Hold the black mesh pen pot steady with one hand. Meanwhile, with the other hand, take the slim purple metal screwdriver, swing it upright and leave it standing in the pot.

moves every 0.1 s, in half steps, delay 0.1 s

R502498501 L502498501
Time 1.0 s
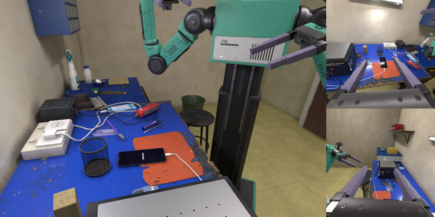C525 R511491420518522404402503482080e498550482 L561523374408538499490480598080e651558399

R498502499 L499502504
R494508498502502501496 L495508509498504499494
R484522491506506500500 L483518520497508497500
R470538482509508499494 L471532532494514492492
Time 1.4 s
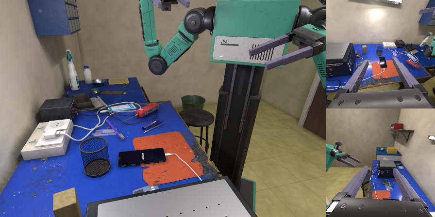C525 R510493419517523404401504483076e499550482 L560524375408539500492481598074e651558400

R456556473513512498500 L459546543491520489500
R443570467517516499495 L447558552489524488492
R438578465520516498500 L442564561490526486500e474506489
R436580464520518498494 L441566565488528486492e463508486
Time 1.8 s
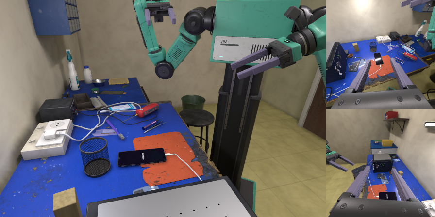C525 R499506412508533406400506493065e506555482 L550536385413547512507488599058e649558398

R434582464520518498500 L441568565488528486500e457508484
R436580464520518498495 L442568563488528486492e451508484
R436580464521520499500 L440568562488530486500e444508486
R434580464521520500494 L442568563488530486492e437506488
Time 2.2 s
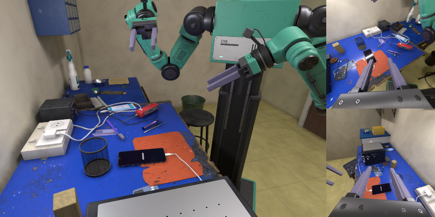C525 R485524403498547412401509507054e512557484 L536551399423558524527495596042e640560395

R434580464519518500500 L442566561488528486500e434504491
R436580464520518498495 L443566559490528486494e432502497
R436580464520518498500 L450558555491526489500
R436578464519518500495 L460548546490520491500
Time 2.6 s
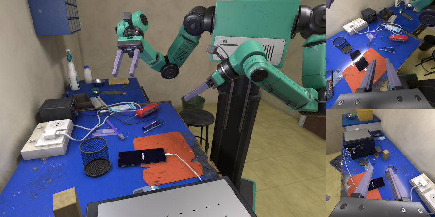C525 R468545394487562422403508523043e508555485 L521568414437569536549499587028e622561393

R437576467519520500500 L472534533492514491500
R438576465519520500494 L486518518497508495500
R438576465519518500500 L495506509498504499500
R440574466519518500496e467492458
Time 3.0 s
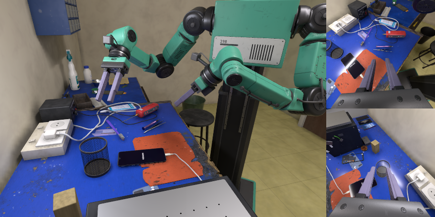C525 R456561387479571433406505535032e503553482 L517573418443573537555500584028e616560393

R445566469517518499500e474494456
R453554476513514500500e479494460
R465538484508510501500
R482520492506506500500
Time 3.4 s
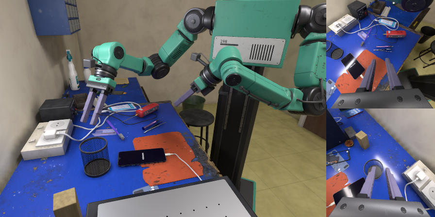C525 R444576380473579445411501545028e497551473 L517573418443573537555500583028e616560393

R493506496
R498500499499502502500
R502496501
L502500501
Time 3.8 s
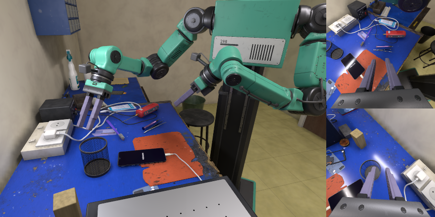C525 R442578379472580447412500547028e496551470 L517573418443573537555500584028e616560393

hold
hold
hold
R504496501 L504496501
R504494501
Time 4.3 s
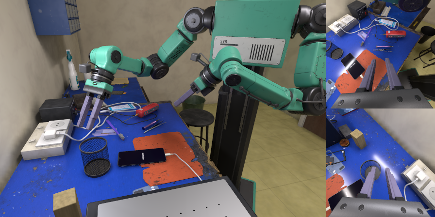C525 R442578379471580447412500547028e496551470 L517573418443573537555500583028e616560393

hold
hold
R502500501
R503504499
R501510498
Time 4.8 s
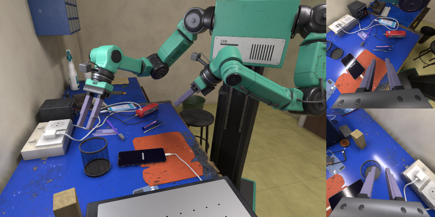C525 R442578379471580447412500547028e496551470 L517573418443573537555500584028e616560393

R497522495
R494534492
R494536492500500500500
R497536495
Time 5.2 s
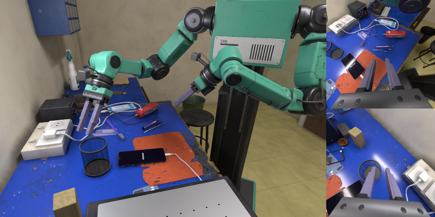C525 R441583378472580447412500547028e497552469 L517573418443573537555500584028e616560393

R501530498
R502524501
R502516501
R502508501
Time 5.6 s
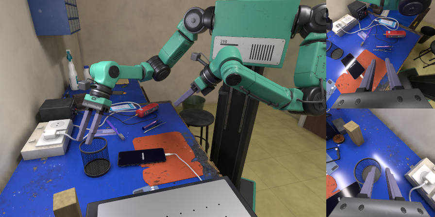C525 R441590377472580447412500547028e498553468 L517573418443573537555500584028e616560393

hold
hold
R504498501500500500472
hold
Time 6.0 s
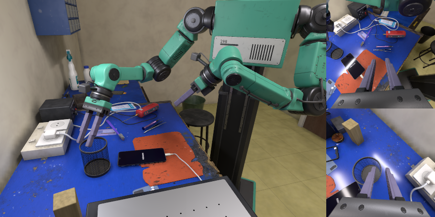C525 R441591377472580447412500547028e498553468 L517573418443573537555500584028e616560393

hold
R502496501
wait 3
R502494501
R502488501
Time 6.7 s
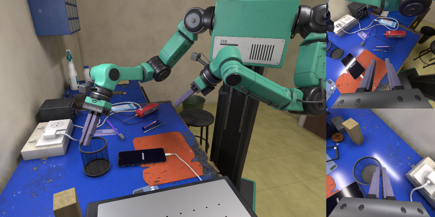C525 R441592377472580447412500547006e498553468 L517573418443573537555500583028e616560393

R505480504
R511474506500498500500
R523470512500492500500e503500511
R538470519500486500500e508502521
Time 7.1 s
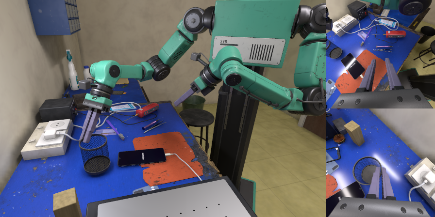C525 R442587378473580447411500546006e498553470 L517573418443573537555500583028e616560393

R557478527500478500500
R572486536500472500500
R583494542500468500500
R589498544501466498500
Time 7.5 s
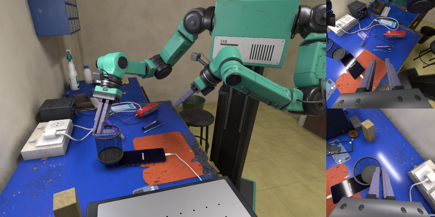C525 R453584383480580444405500533006e500553478 L517573418443573537555500583028e616560393

R593498545501466498500e538500552
R593498545500466500500
R593498545500464500500
R592498547501464498500
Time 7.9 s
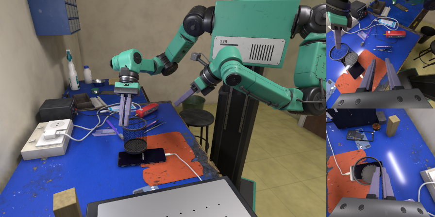C525 R472583393495580440400499508006e509552490 L517573418443573537555500583028e616560393

R590500546501466498500
R587500543501468498500
R574506539501472498500
R559512532499476497500
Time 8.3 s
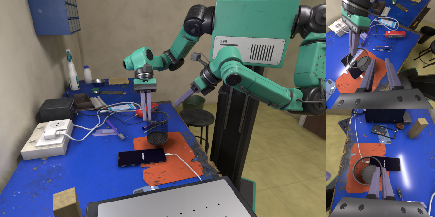C525 R491583403510580441402500482006e517549501 L517573418443573537555500583028e616560393

R542518520498484499500
R523524512500492500500
R511522506e513504500
R505520504
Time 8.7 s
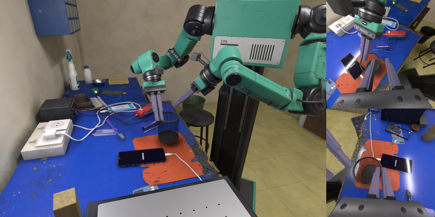C525 R500588408518580443405500470006e523546505 L517573418443573537555500583028e616560393

R504512501
R502504501
R502500501
hold
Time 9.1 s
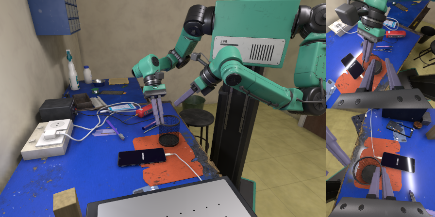C525 R500591408518580443405500470006e524547505 L517573418443573537555500583028e616560393

hold
R502500501500500500518 L501504503
L499512504
L494524504
L489536507502500501500
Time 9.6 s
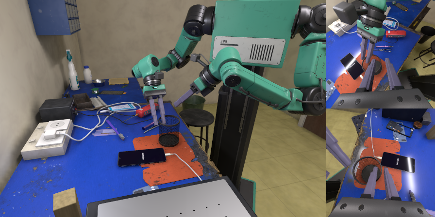C525 R500591408518580443405500470024e524547505 L516574419443573537555500583028e616560393

R504494501 L489540509
R503486503 L491540508
R500474506 L494536504e501506515
R499464508502500501500 L497532503e503506516
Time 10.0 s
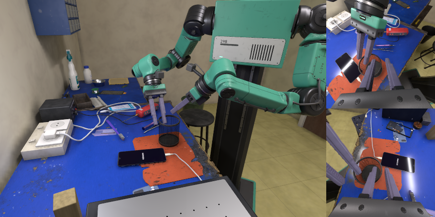C525 R500590408518580443405500470024e524547505 L513583420443573538555500583028e616561396

R498460512504504499500 L499528504
R496462513507508498500 L501522503
R490474518513514498500 L504514501
R487486521520518498500 L502506501500500500472
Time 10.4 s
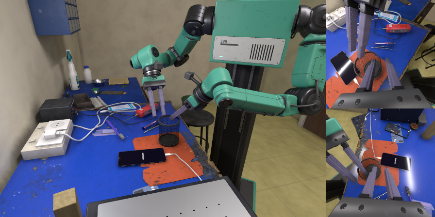C525 R499582410517582445404502473024e522545506 L513590421443573538555500583028e617562398

R484496522522522497500
R484504524525526495500
R484506524525526495500
R485504527525526495500
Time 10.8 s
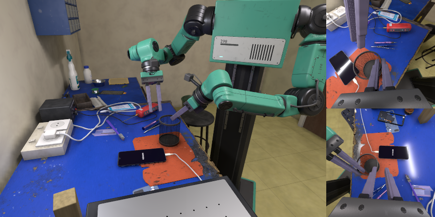C525 R495581415511590457401508490024e517544505 L512591421443573538555500583006e617562398

R485504527527526496500
R485504527527526496500
R486504525527526496500
R486506525527526496500
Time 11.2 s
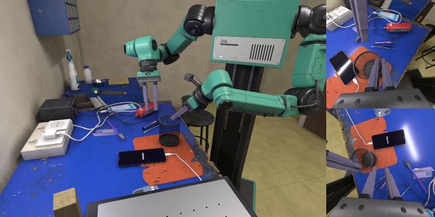C525 R491582421507596473401511512024e510542503 L512591421443573538555500583006e617562398

R485510527525526495500e462480488
R487514527525526495500e463476492
R489526528527526496500e464476488
R488536525526526498500e462472488
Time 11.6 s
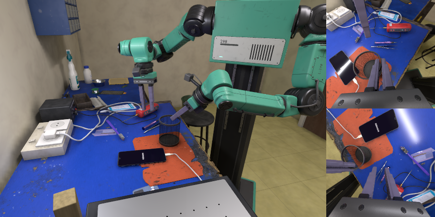C525 R488585427508599491407510534024e501538500 L512591421443573538555500583006e617562398

R486544525524524497500e467478485
R488550525523524495500
R491544522520522496500
R493534517517516499500
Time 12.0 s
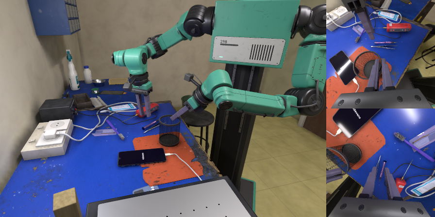C525 R484595432511599509415504553024e494534497 L513591421443573538555500583006e617562398

R496522511511510499500
R500510506504506499500
R501502503
hold
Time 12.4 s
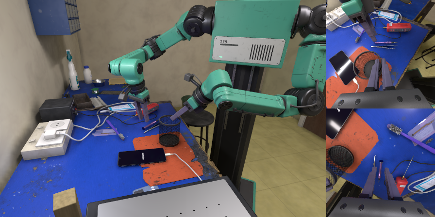C525 R483601435514598517421500561024e493535494 L512591421443573538555499583006e617562398

hold
R503504503
R503510505
R503520505500502500500
R504528508
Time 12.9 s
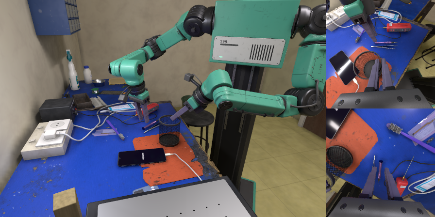C525 R483602435513598517421500561024e493535494 L513591421443573538555500583006e617562398

R504528508
R504526506497500501500
R504522506
R504516506
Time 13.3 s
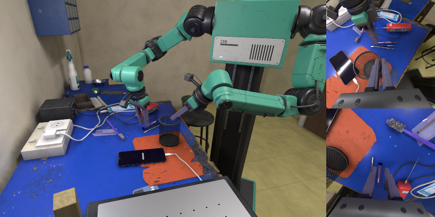C525 R483609436514598517421500562024e494536495 L512591421443573538555500583006e617562398

R504510501
R504504501
hold
hold
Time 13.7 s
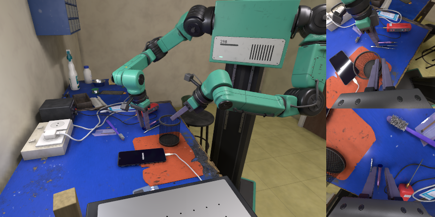C525 R484612437513598516421500562024e495537495 L512591421443573538555500583006e617562398

R502498501
R502500501500500500477
hold
R502498501
hold
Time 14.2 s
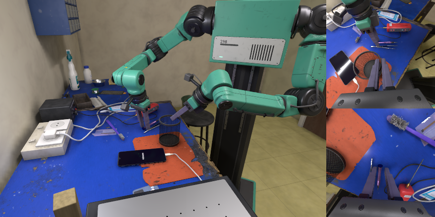C525 R484612437514598516421501562020e495537495 L513591421443573538555500583006e617562398

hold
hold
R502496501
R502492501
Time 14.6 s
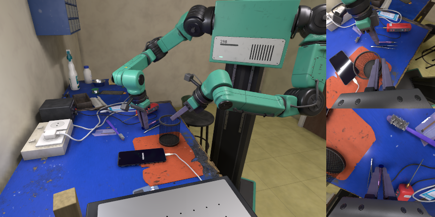C525 R484612437513598516421501562009e495537495 L513591421443573538555500583006e617562398

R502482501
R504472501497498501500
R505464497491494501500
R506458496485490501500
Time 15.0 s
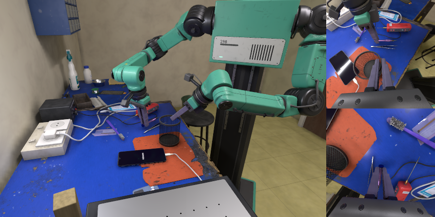C525 R484607437513598515420501561010e495536496 L512591421443573538555499583006e617562398

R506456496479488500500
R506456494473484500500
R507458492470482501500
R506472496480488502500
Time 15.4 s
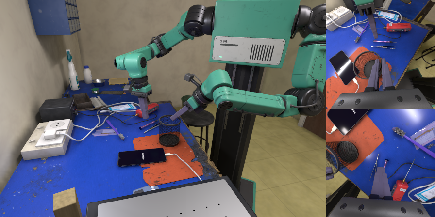C525 R485597435512599495414513549000e503534505 L513591421443573538555500583006e617562398

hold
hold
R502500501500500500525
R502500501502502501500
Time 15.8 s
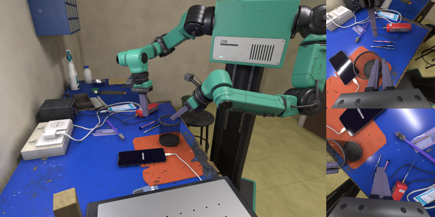C525 R485596435511599492413514547000e505534506 L513591421443573538555499583006e617562398

R499504502506504500500
R495514503513510500500
R491522501517514499500
R489528503522518497500
